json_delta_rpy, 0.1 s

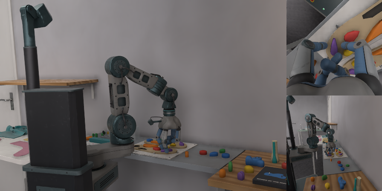R 334 -304 32, 0 0 -100, 98 -17 0, 0, tips 0 -41 158, 42 0 158, 0 -23 98, 16 0 129. Base. Camera -1170 -703 464, 94 33 -11, 33 -94 -5

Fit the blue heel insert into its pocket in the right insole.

{"arm": {"position": {"x": 0.0, "y": 0.0, "z": 2.9}}}
